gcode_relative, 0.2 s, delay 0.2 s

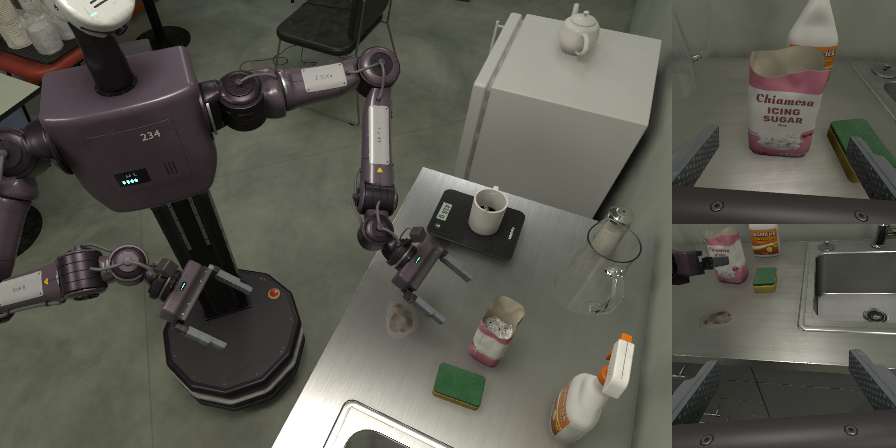R 457 94 191, 51 72 -47, 82 -58 0, 110. L 526 530 118, 75 55 -38, 59 -81 0, 110. Camera 939 171 1009, -60 17 -78, 32 95 -4

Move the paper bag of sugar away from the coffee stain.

T1 G91 G1 X0.2 Y0.0 Z0.4
T2 G91 G1 X-11.7 Y-7.9 Z17.8 A-2.1 B2.8 C-0.3 S110.0
